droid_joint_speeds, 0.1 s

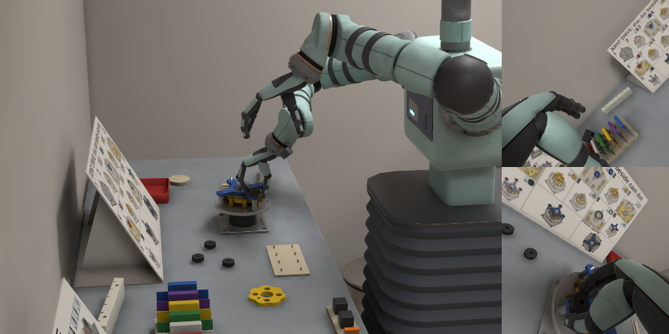R joints 54 57 -70 126 66 -113 143, 420 -196 117, 0 1 -100, 91 -41 -1, 33, tips 13 17 105, 18 62 105, 4 62 105. L joints 100 88 -70 126 110 -92 91, 437 240 404, 0 0 -100, -100 0 0, 81, tips 13 10 103, 18 -89 104, 3 -90 105. Torso joints 305. Base. Camera 643 1691 859, -11 -93 -34, -99 11 0

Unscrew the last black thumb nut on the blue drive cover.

[0.00, -0.01, 0.00, 0.00, 0.01, -0.01, 0.01, 0.59, 0.000, 0.000, 0.000, 0.000, 0.000, 0.000, 0.000, 0.000, 0.000, -0.01, 0.01, 0.00, 0.00, 0.00, 0.01, -0.01, 0.00, 0.000, 0.000, 0.000, 0.000, 0.000, 0.000, 0.000, 0.000, 0.000, 0.000, 0.000, 0.000, 0.00]
